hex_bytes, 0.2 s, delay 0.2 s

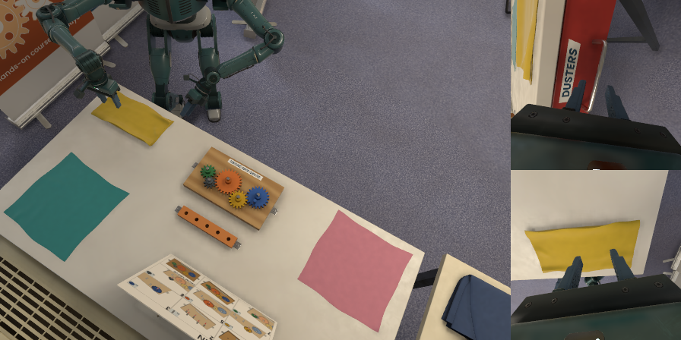R -492 1041 767, 1 100 0, -93 1 36, 51. L -242 1224 854, -57 65 -50, 33 74 59, 37. Base. Camera 1955, 5 90 43, 100 -6 0

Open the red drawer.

7FF7F67FF80580480E890800800800800800800AA4800800800
